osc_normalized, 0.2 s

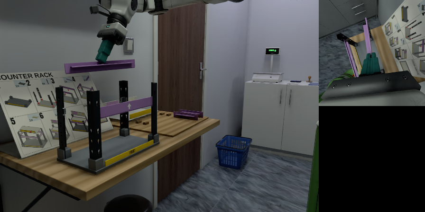R 562 437 317, -1 49 -87, 100 1 0, 2. Base. Camera -191 927 318, 69 -70 -18, -71 -70 0

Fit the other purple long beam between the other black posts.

[-0.032, 0.074, -0.269, 0.030, -0.007, 0.169, 0.99, 0.000, 0.000, 0.000]
